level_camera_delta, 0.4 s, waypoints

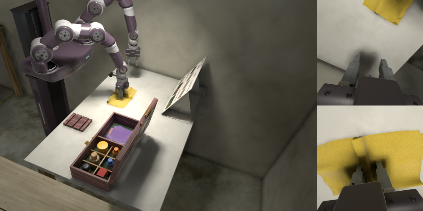R -140 1046 1276, 0 100 0, -32 0 -95, 29. L -87 918 1486, 0 100 0, -100 0 1, 44. Base. Camera 1060, 7 66 75, 99 -11 0

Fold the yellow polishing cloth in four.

R499503500500500500494 L500500500
